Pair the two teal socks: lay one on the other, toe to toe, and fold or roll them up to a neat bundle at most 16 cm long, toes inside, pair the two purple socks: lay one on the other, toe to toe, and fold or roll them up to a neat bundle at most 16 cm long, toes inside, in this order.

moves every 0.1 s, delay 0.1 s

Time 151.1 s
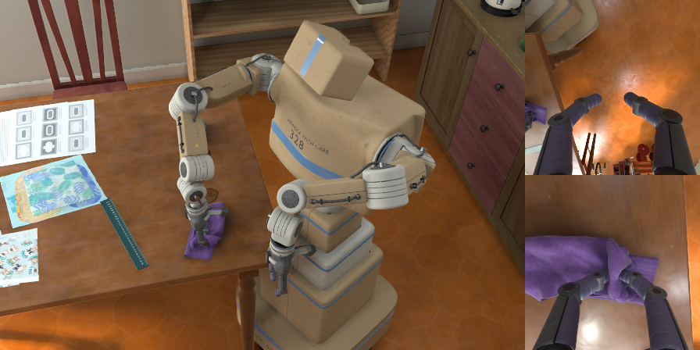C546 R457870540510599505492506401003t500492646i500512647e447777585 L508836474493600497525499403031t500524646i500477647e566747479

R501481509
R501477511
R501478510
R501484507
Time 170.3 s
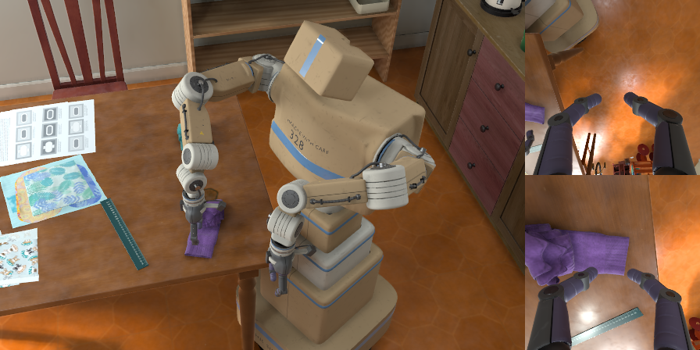C546 R452857532500600500492500400040t500471646i500528647e452768584 L508836474493600497525499403031t500524646i500477647e566747479

hold
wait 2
R500499502
hold
hold
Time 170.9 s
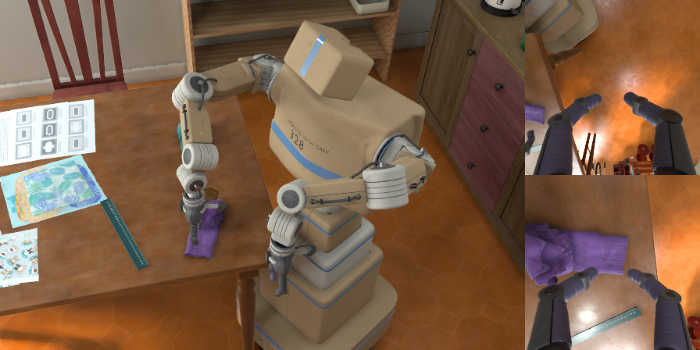C546 R452857532500600500492500400040t500471646i500528647e451768584 L508836474493600497525499403031t500524646i500477647e566747479

R501499502
hold
R501500502t500505500i500495500
R501504501500501500500
R501511501t500505500i500495500
R501521501500502500500t500503499i500494499
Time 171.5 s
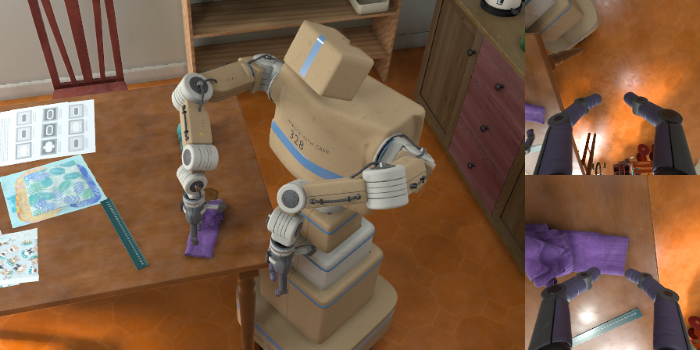C546 R452860532500600500491500400031t500476646i500524647e451769584 L508836474493600497525499403031t500524646i500477647e566747479

R500528501500503500500t500510497i500485495
R500528501t500503500i500495499
R501522501t500498501i500504501
R501515502500500501500
